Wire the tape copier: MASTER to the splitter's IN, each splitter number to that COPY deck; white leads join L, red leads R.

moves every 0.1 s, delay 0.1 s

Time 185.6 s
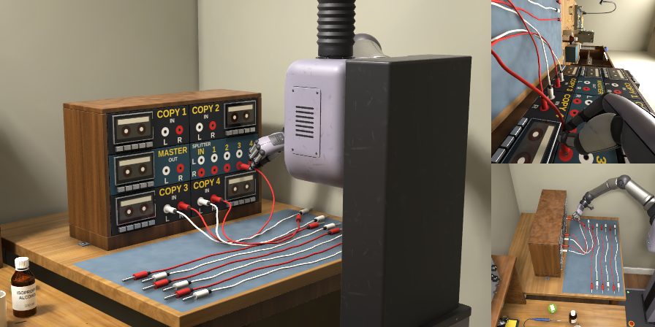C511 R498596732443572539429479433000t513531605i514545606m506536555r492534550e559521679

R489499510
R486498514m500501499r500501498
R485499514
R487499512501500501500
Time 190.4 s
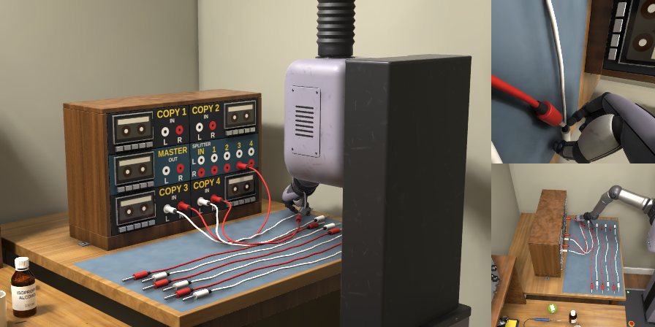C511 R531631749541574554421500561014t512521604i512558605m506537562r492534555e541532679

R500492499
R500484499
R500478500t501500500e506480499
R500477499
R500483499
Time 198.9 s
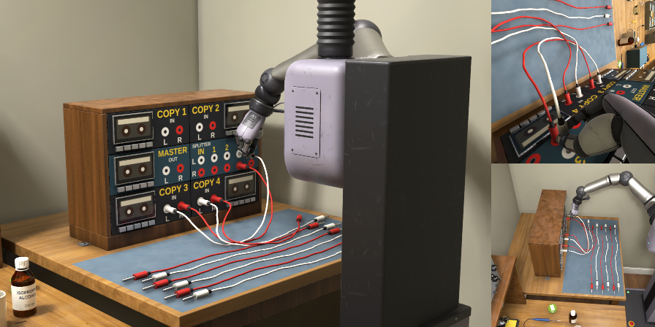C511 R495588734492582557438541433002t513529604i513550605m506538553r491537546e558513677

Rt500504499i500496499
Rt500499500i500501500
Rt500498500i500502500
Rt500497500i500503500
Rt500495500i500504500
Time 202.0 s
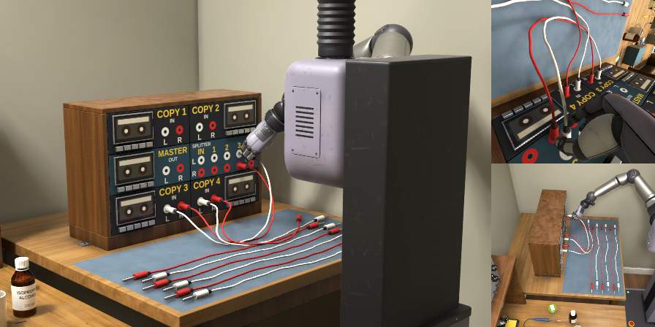C511 R497590732472561574431540440007t513526605i513554605m505536562r492534555e575516676

Rt500504500i500495500
Rt499505500i500495500
Rt500508497i501492497m500500499
Rt502519492i504481492m500500498r500500498
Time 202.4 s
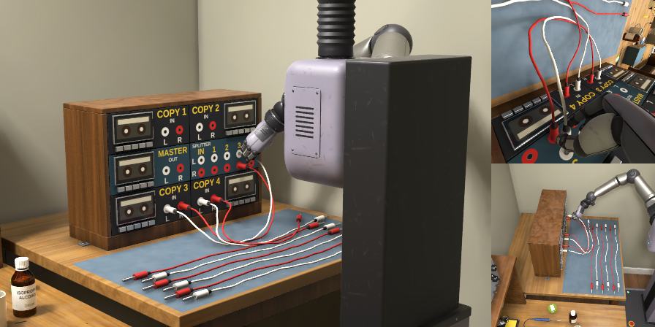C511 R497590732472561574431540440003t513528605i513551606m505536562r492534555e575516676

Rt504529485i506472485m500500497
Rm500500497r500500497
Ri502471484m500500497
Rt504525488i504473485m500500497r500500498
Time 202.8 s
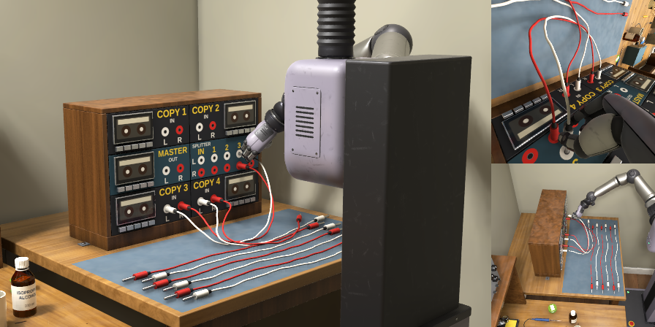C511 R497590732472561574431540440000t512534603i514546604m505536559r492534552e575516676

Rt502513495i502487494r500500498
R498496499499500498500t501507498i501494498m500500497r500500498
R497495500497500497500t500493503i498503503m500500506r500500505
R497494501496500495500i498501502m500500506
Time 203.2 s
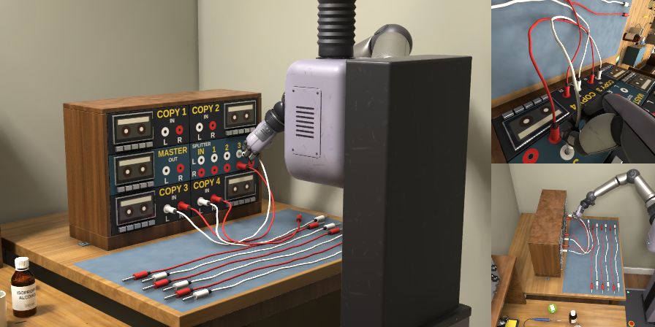C511 R497590732472562574431541440000t513536603i515544604m505536556r492534550e575516676

R496494502495501495500t500501500i499500499r500500504
Rt501516494i502488494m500501500r500500499
Rt503526488i504479488m500500497
R499497500499500499500t503528485i505476485r500500497
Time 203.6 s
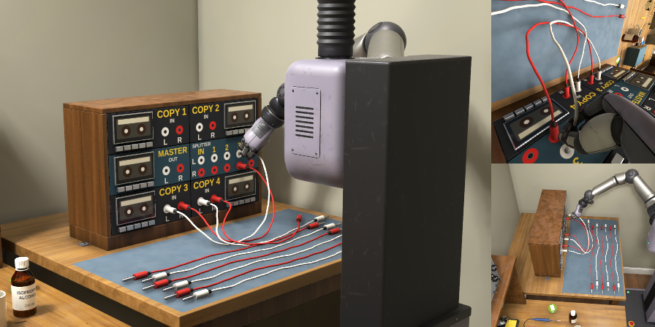C511 R496589733476566571433541438000t514535604i514544604m505537561r492534554e572514676

Rt502525486m500500497
Ri504478487m500500497r500500498
R498496497r500500498
R498497498t501515493i502486493m500500499r500500499
R499498498t500502499i500497499m500500501r500500501
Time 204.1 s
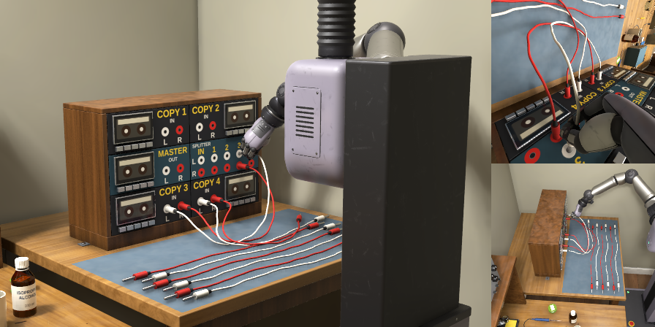C511 R497589733476567570433541438000t514537603i515543603m505537557r492534551e571514676

R500499499t500499500i500501500m500500502
Rt500498500i499502500
R500499499501500501500t500497500i500502500
R499499498503499503500t499494500i499505500r500500501
R499499497504499504500t499492501i499508501m500500502r500500502
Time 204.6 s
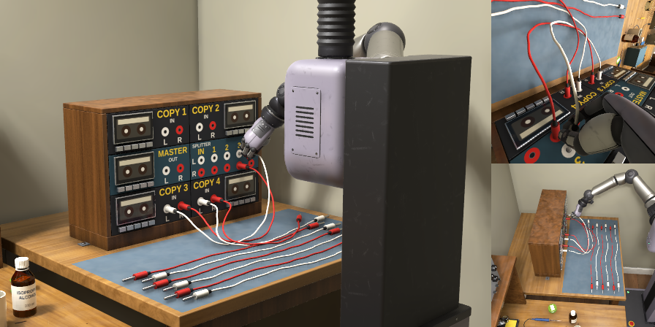C511 R497589733476567570433541438000t514534603i515546604m505537559r492534552e571515676

R499500496505499505500t499493501i498510501r500500502
R499500497505499504500t499495501i498508501m500500502r500500502
Ri499503500m500500502
Rt500498500i500499500
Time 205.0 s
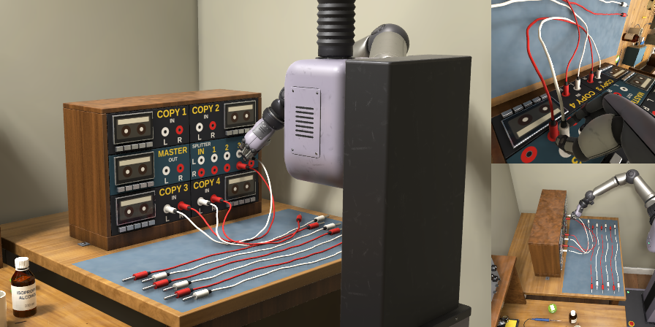C511 R496589733472562573432541439008t513526604i513556605m505537561r492534554e574516676

hold
hold
R500500499t500502500i500499500
Rt500504500i500496500
R500501499
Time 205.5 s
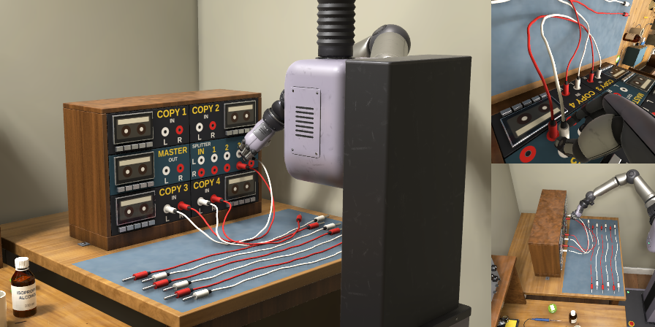C511 R496589733471561574432541440008t513525604i513555605m505537562r492534555e574516676

R500500499t500504500i500496500
Rt500504500i501496500
Rt500500499i500499500
Rt501509497i502490497m500500499r500500499
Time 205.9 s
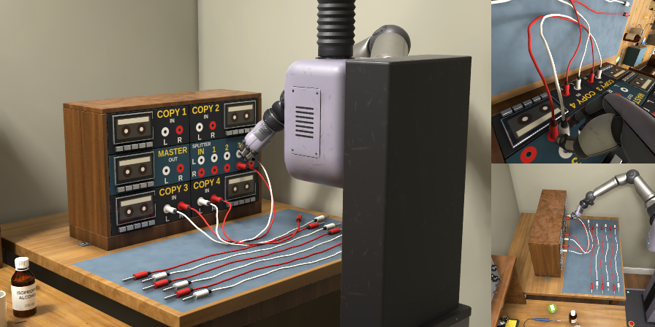C511 R496590733471561574432541440003t513528605i513552606m505537562r492534555e574516676

Rt502519493i503481492m500500497r500500498
Rt503525489i504476488r500500497
Rm500500497
Rt503524489i505476488m500500497r500500498
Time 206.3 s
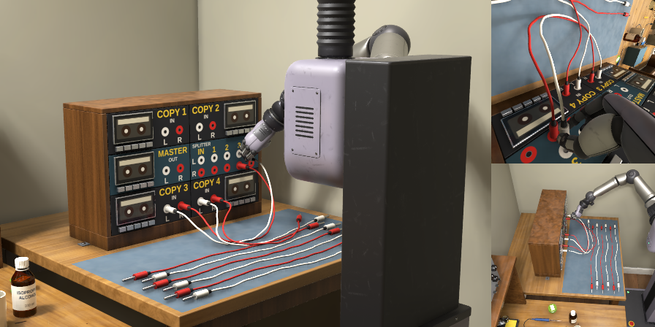C511 R496590733471561574432541440001t513530604i514550605m505537559r492534553e574516676

Rr500500498
R500498499498500499500m500500497r500500498
R499495499495500496500
R498494501492500493500m500500498r500500498
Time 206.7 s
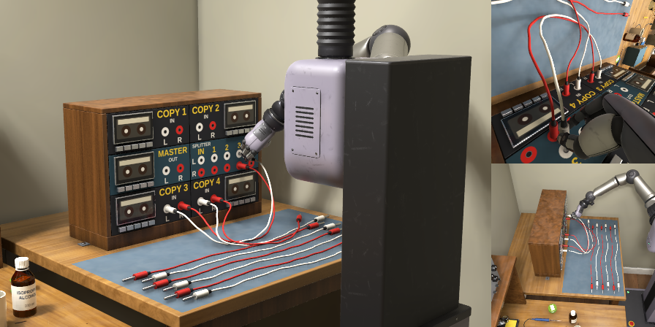C511 R496590733472562573432541439001t513530604i513550605m505537556r492534550e574516676

R497493502491500492500m500500498
R494494505493500493500
R491495508m500501498r500501499
R491496508
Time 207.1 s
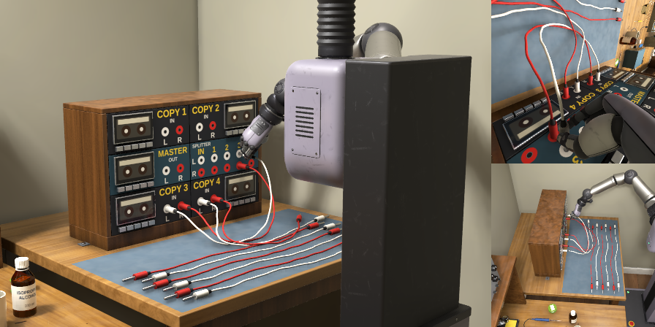C511 R495588734477570568435541436001t513530604i513550605m505537554r492534549e570515676

R492498507
R495499504
Rr500501499
hold
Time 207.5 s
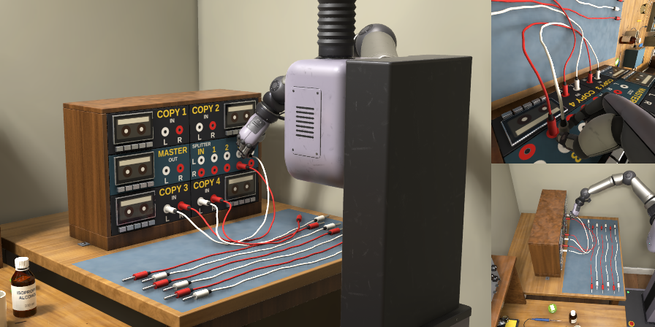C511 R494588735478571567436541435001t514530604i513550605m505538553r492535548e566515677

hold
R499499500t501518492i503482492
R500499499t500506498i501493498
R501499498t500499500i500501500
R502499498t500498500i500502500
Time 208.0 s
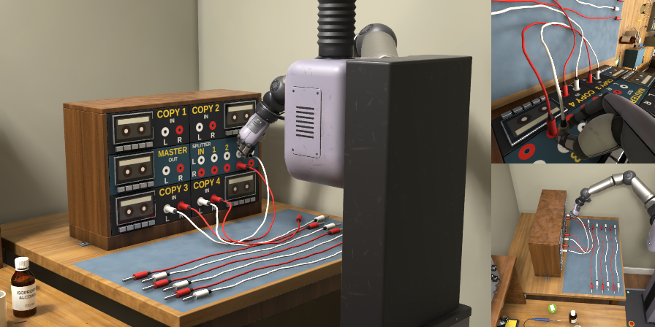C511 R494588735478571567435541435002t513529604i513550605m505538553r492536547e567515677

R504500495t500498500i500503500
R507501492
R508501489
R508501488i500499500
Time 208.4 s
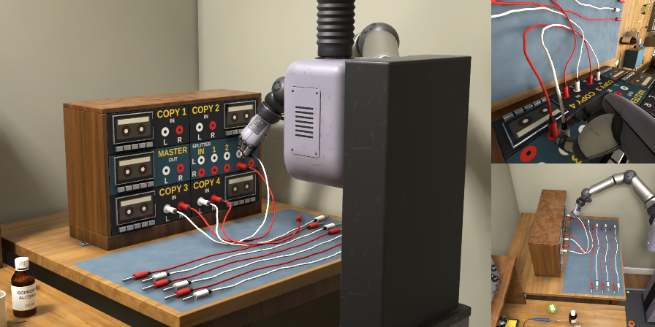C511 R495588734477571567435541435006t513527604i513554605m505538553r492536547e568515677

R506500491
Rt500499500m500500501r500500501
Rt500498500i500501500m500500502r500499504
Rm500499506r500498505
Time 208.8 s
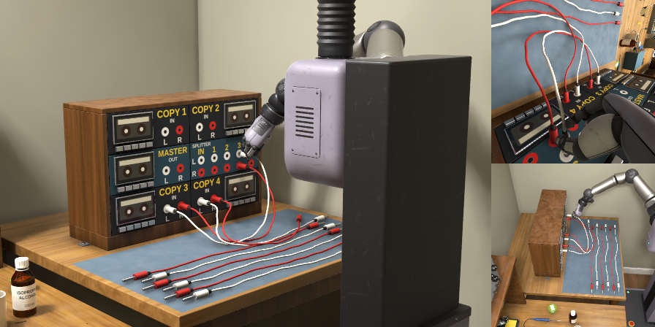C511 R497589731477571567435541435006t513526604i513553605m505538553r492535548e571514676

Rm500499504r500498505
Rm500499506r500499504
Rt499503500i500496500m500500505r500500503
hold
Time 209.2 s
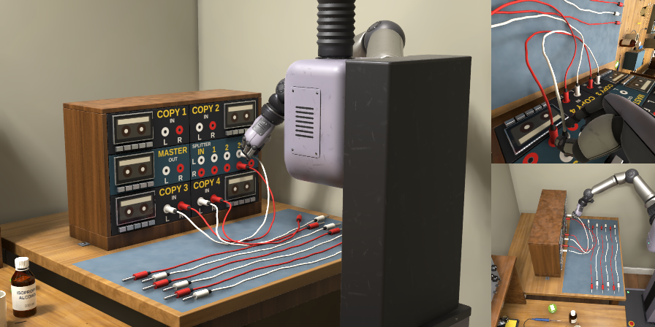C511 R497589731477571567435541435008t513525604i513554605m506536559r492533554e571514676

Ri500495500
Rt500503500i500495500r500500501
Ri500495500
Rt500503501i500495500
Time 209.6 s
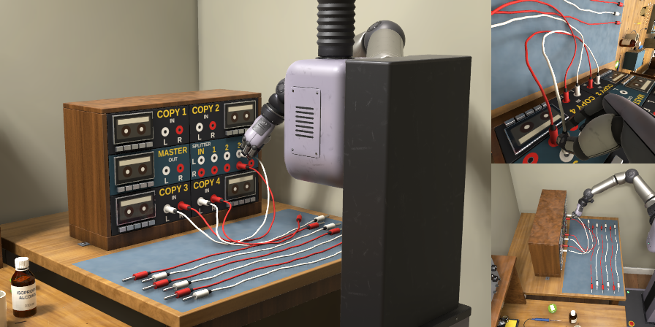C511 R497589731477571567435541435001t512529604i513548606m506537562r492534555e571514676

Rt500503501i501496500
Rt501500500
Rt501507497i502491496m500500499r500500499
Rt501517494i503482493m500500497r500500497
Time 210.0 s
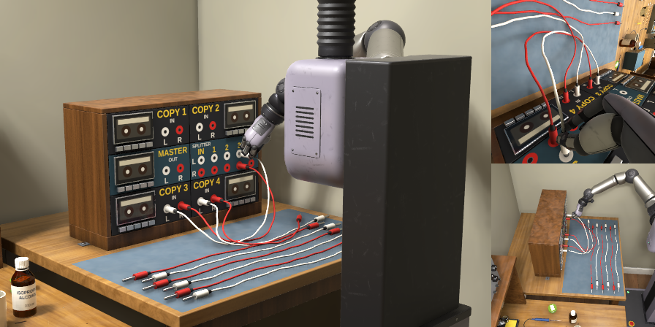C511 R497588731477571567435541435000t513529605i514546606m506537562r492533556e571513676

Rt502521492i504478490
Ri504479491m500500497r500500497
R497500502m500500497
R493500506r500500498
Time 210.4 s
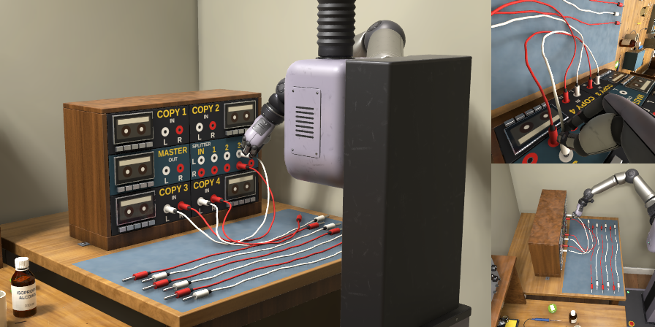C511 R497588731477571567435541435000t513531605i514544606m506537558r492534552e571513676

R490500511m500500497r500500498
R486499515
R486500516m500500498r500500498
R487501514m500500498r500501498
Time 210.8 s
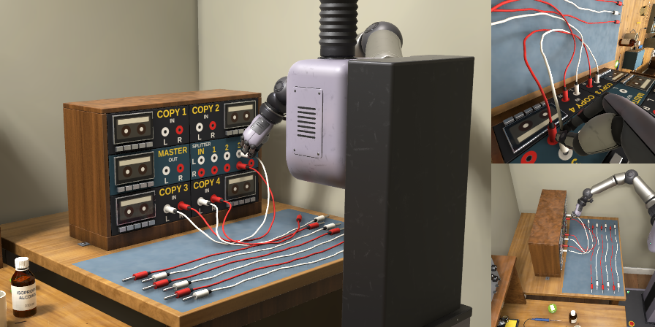C511 R496588732478571567436540435000t516530605i514544606m506537555r492534550e569515677

hold
Rt498514495i503485494m500501499
Rt497509498i501491497m500500501r500501500
hold
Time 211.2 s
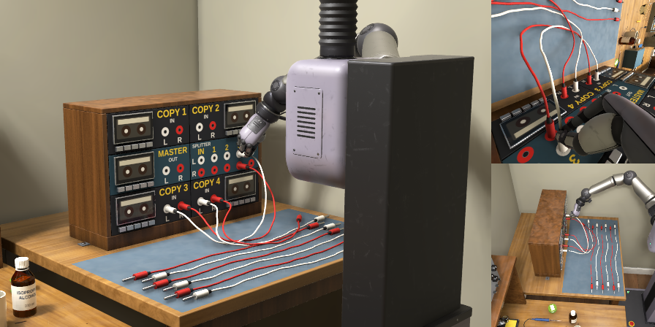C511 R494588734478571567436540435000t516530605i514543606m506537553r492535548e566515677

R496502507t497509497m500500503r500500502
R498502504t497506498i501496499m500500503r500499503
R501502502t497499499i500504500m500500505r500499505
R502502501t497495500i499510500m500499506r500499505
R502502500t497495499i498511499r500500504
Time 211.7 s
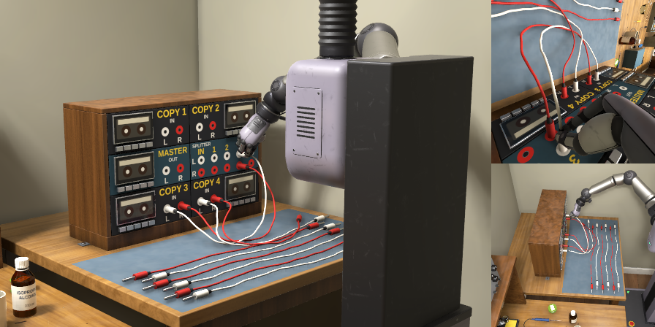C511 R494588734477571567435541435000t515529605i514545606m506537558r492534551e567515677

R502502498t498495500i499510498r500500502
R502500496i499507498
Rt500499500i500501500
R502499497
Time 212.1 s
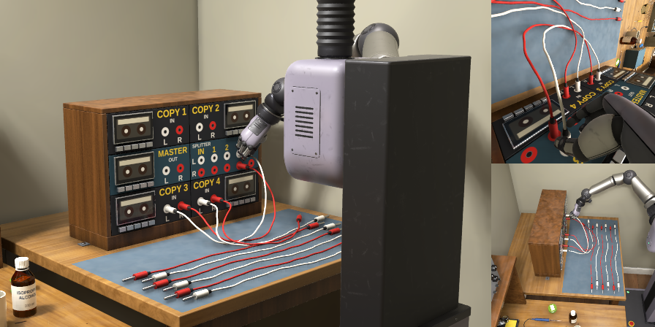C511 R495589734477571567435541435009t513524605i513556604m506536562r492534555e568515677

Ri500498501
hold
hold
hold
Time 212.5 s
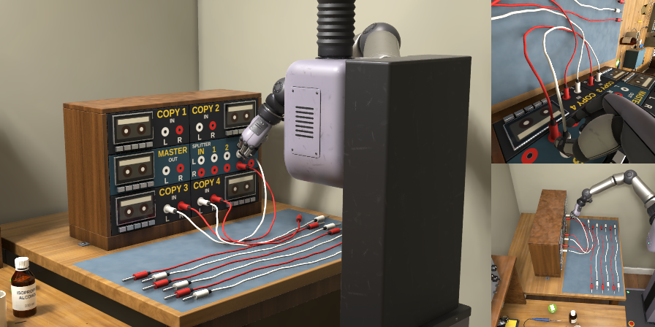C511 R496589734477571567435541435009t513524604i513555605m506536562r492534555e569515677

Rt500505500i501495500
hold
Rt500505500i500495500
Rt500504500i500495500
Rt500504500i500495500
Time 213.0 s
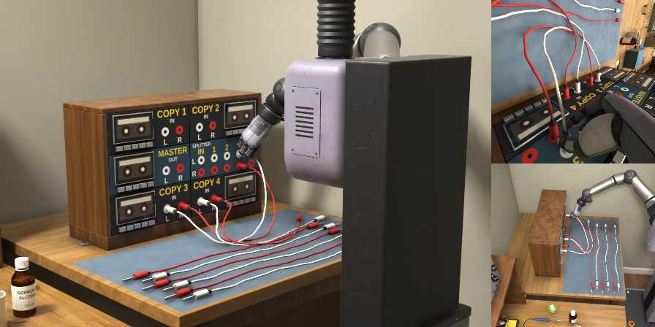C511 R496589733477571567435541435002t513528604i513550605m506536562r492534555e569515677

Rt500505500i501494500
Rt500501499i501497499
R499499499t501508497i502492496m500500499r500500499
R499499499t502516494i503484493m500500497r500500497
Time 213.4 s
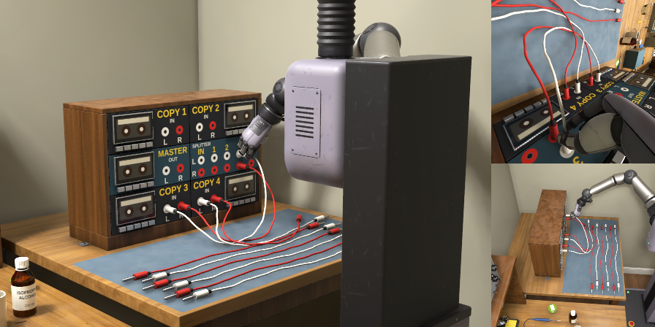C511 R496589733477571567435541435000t513530605i514547606m506536562r492534555e569515677

Rt502522492i504479490
Ri501480491m500500497r500500498
Rt501514495i499486494m500500497r500500498
Rt502516494i502484493r500500498
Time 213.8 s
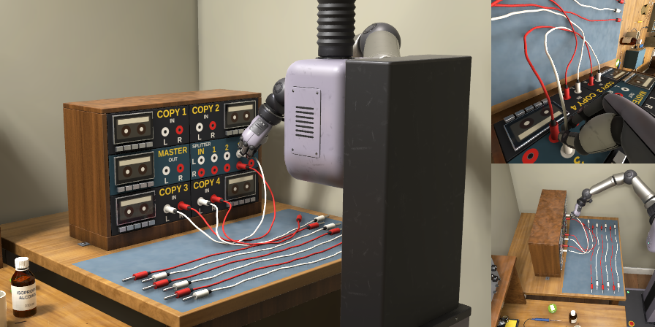C511 R496589733478571567435541435000t512533604i515544605m506536559r492534552e569515677

Rt502514495i501486494m500500497r500500498
R497498501t501512496i500488495r500500498
R492498505t502514495i502486494m500500497r500500498
R490498508t502516494i502484493r500501498
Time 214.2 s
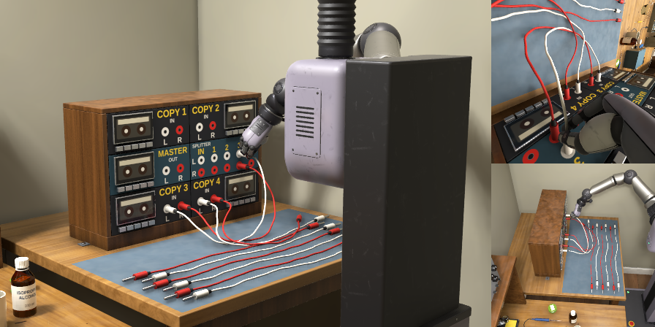C511 R496589733478571567435541435000t512533604i514544606m506536556r492534550e569515677

R490498507t502518493i502482492m500501498
R492498506500500501500t501519492i502481491r500501499
R493496503m500501499r500501499
hold
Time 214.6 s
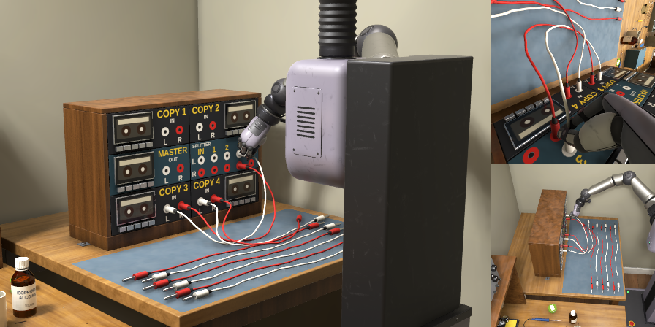C511 R495590735478571566436541435000t516535604i515541605m506537553r492535548e566516677

R494494502
Ri503485493
R497496500t498510496i502492496m500500502r500500501
R500498498t497498499i500505500m500500505r500499504
R500499498t496489501i498513501m500499509r500500506
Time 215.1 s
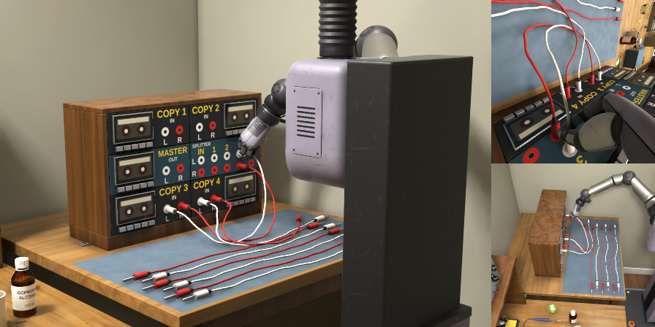C511 R495590735477571566435540435000t517535604i516541605m506537554r492536548e566516677

R500499497t496488501i498515501r500499505
R499496498t496489501i497513501r500499504
R499494498t497492500i499505500r500499503
R497494500t499498500i499500500
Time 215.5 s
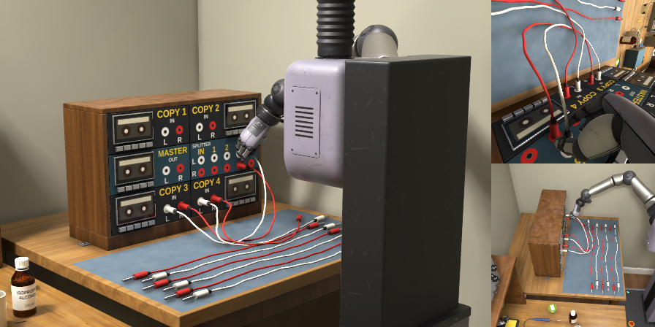C511 R494590735477571567435540435011t513523605i513557605m506536562r492534554e567516677

R495495502t500501500
Rt501503500
hold
hold
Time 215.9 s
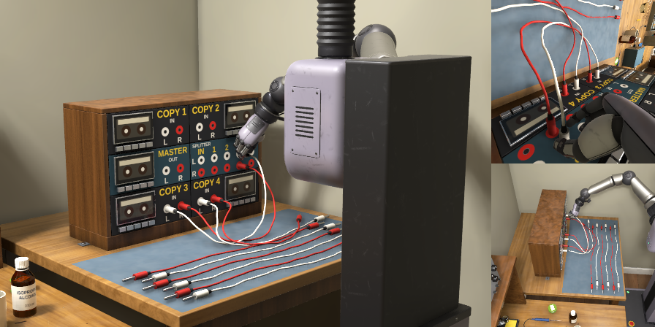C511 R493588735477571567435540435011t512523605i512556605m506537562r492534556e566516677

R500499499
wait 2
Rt500505500i501494500
hold
Rt500505500i501494500
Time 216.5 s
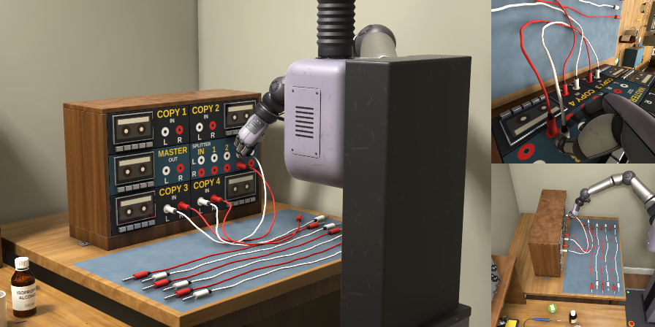C511 R493588735477571567435540435006t513526605i513553606m506537562r492534556e566516677

Rt500501500i501494500
Rt500507498i501494498
Rt502518493i503484493m500500498r500500498
Rt503528487i505475486m500500497
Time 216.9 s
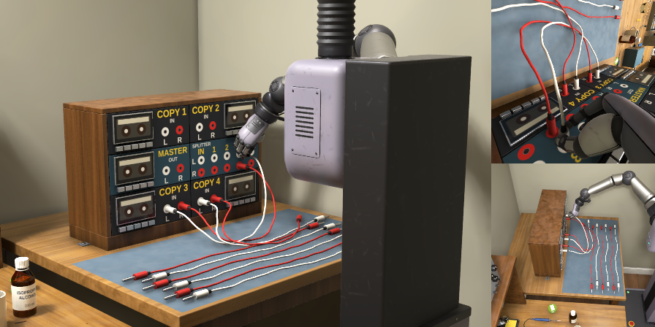C511 R493588735477571567435540435003t513527605i514549606m506537562r492534556e566516677

Rt503529486i504473485r500500497
R499499499i504473485m500500497
R498499500r500500498
R497499501m500500497r500500498
R496499502r500500498
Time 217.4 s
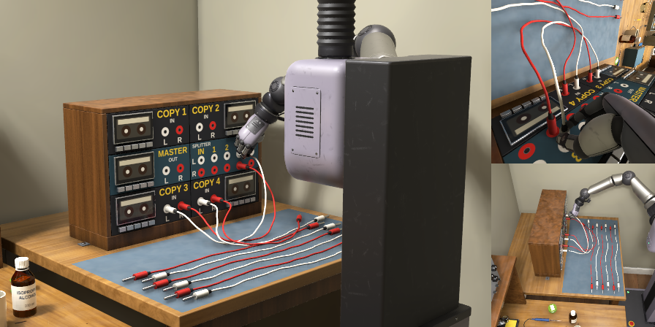C511 R493588736477571567435540435001t513529604i514549605m506537558r492534552e566516677

R496499503
Rm500500498r500500498
hold
R496499502
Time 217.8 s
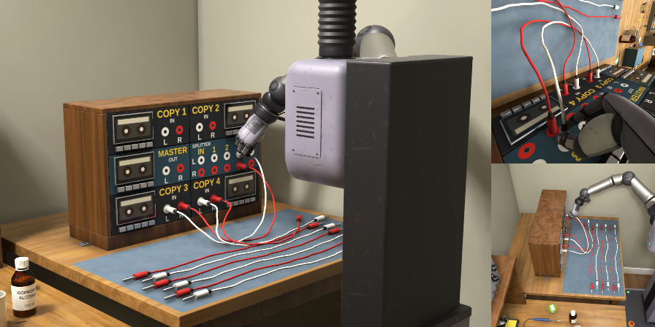C511 R493588736477571567435540435001t514529604i514549605m506537555r492534550e565516678

Rm500501498r500501498
hold
Rt504532483i506468481
Rt506542471i509460468r500501499
Rt507543469i510459466
R495499504t507544468i510458465
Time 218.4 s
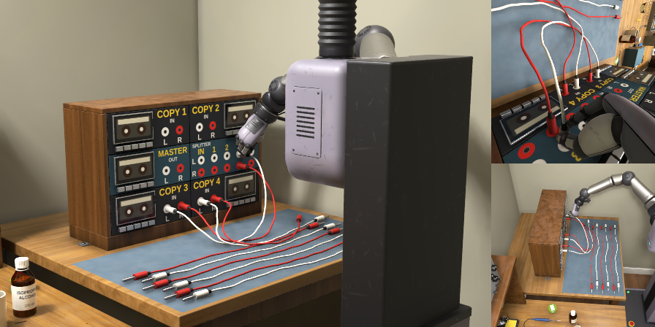C511 R493588736477571567435540435001t514530604i514549605m506538553r492536547e565516678

R493499505
hold
Rt506541470i511456464
hold
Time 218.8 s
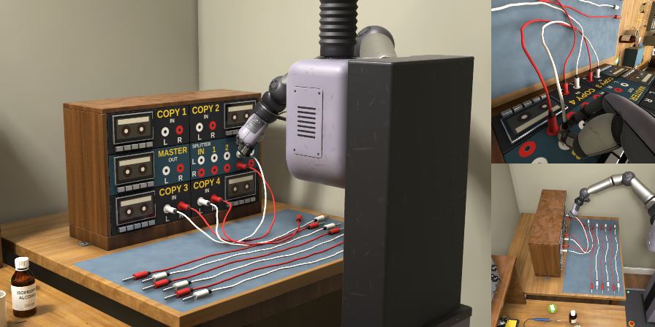C511 R493588736477571566435540435000t514532603i514551605m506538553r492536547e565517678

hold
R491500505
R490500505
hold
R490500505t506542469i510456465
hold
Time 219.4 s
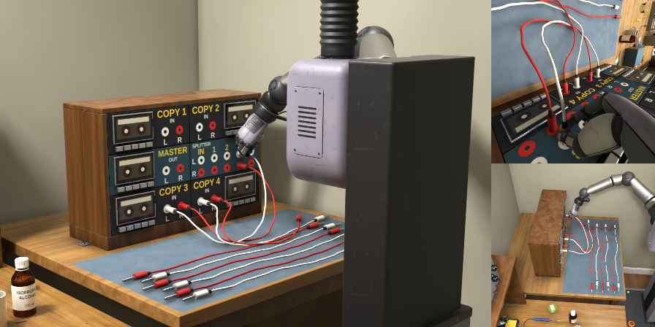C511 R493588736477571566436540435000t515532603i514551605m506538553r492536547e564517678

hold
hold
R495500501t503534479i507464477
R497500498t500513495i502486495
